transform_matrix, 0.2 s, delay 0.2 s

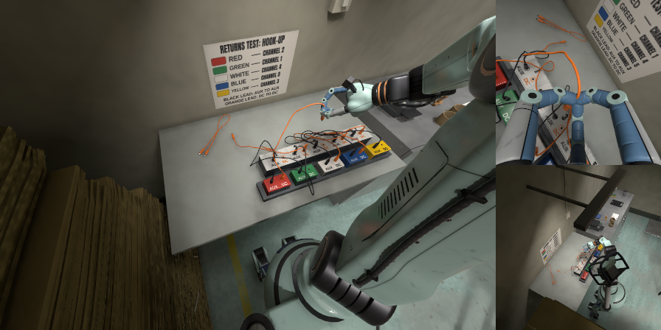R 403 -199 1126, 62 44 -65, 60 -80 3, 0, tips 0 -10 132, 4 -1 133, -5 2 133. Base. Camera 39 189 1503, 51 -17 -85, -31 -95 0
matrix: 0.511 0.598 0.618 0.403 0.407 -0.801 0.439 -0.199 0.757 0.027 -0.653 1.126; gripper: 0.000; thumb: 0.000 -0.010 0.132; index: 0.004 -0.001 0.133; middle: -0.005 0.002 0.133
base: 0.000 0.000 0.000

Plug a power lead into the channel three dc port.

matrix: 0.448 0.483 0.753 0.385 0.280 -0.875 0.395 -0.270 0.849 0.033 -0.527 1.072; gripper: 0.024; thumb: 0.000 0.009 0.116; index: -0.023 -0.014 0.102; middle: 0.022 -0.012 0.102
